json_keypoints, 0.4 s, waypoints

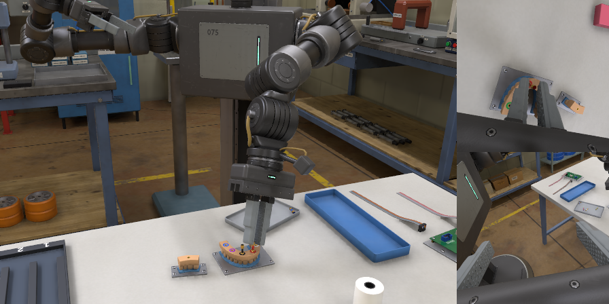R 378 -227 340, -8 90 -42, 99 13 10, 110. L 798 228 52, 47 -2 -88, 64 -68 35, 12. Camera 1465 377 480, -89 -26 -37, -28 96 0
{"right": {"points": [387.6, -335.2, 390.0, 314.4, -235.2, 333.0, 442.5, -218.1, 346.4]}, "left": {"points": [742.0, 230.3, 158.3, 808.3, 217.2, 57.8, 787.5, 239.3, 46.4]}}

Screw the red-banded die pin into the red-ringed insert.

{"right": {"points": [387.8, -335.3, 389.8, 314.5, -235.3, 332.8, 442.6, -218.2, 346.2]}, "left": {"points": [742.1, 230.3, 158.3, 811.7, 222.5, 59.4, 785.0, 234.0, 45.1]}}
